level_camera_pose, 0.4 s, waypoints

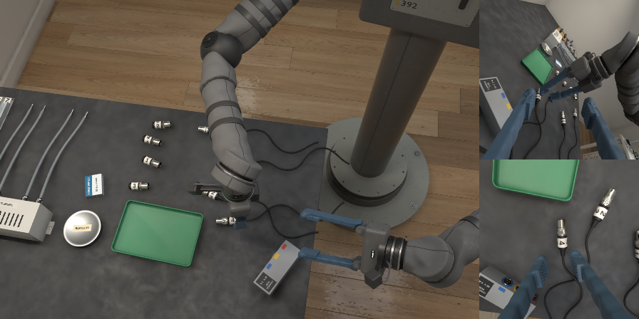R -78 1094 387, -5 100 -1, -13 0 99, 34. L 75 981 299, -91 26 31, 6 -68 73, 74. Camera 1167, -6 90 44, 100 7 0
R481774347495600499487500599034 L519745325409526531506432573074

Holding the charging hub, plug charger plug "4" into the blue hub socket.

R479775348500600500500500600034
